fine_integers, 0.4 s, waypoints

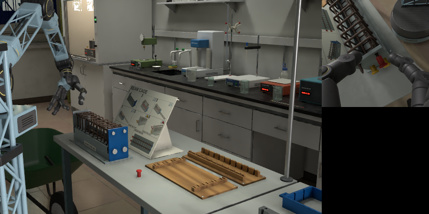R 689 -61 175, -57 -40 -72, -19 91 -36, 49, tips 0 -37 176, 30 121 160, 0 35 178, -30 122 159. Base. Camera -1214 -828 621, 96 16 -23, 16 -99 0
68914,-6108,17496,842,-24414,5394,4891,0,-3721,17600,3034,12102,16032,0,3499,17833,-3034,12238,15914,0,0,0

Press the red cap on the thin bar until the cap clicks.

68199,-6690,17800,-5762,-27264,4922,5020,0,-3784,17614,3034,12561,15582,0,3562,17843,-3034,12505,15654,-2,0,2
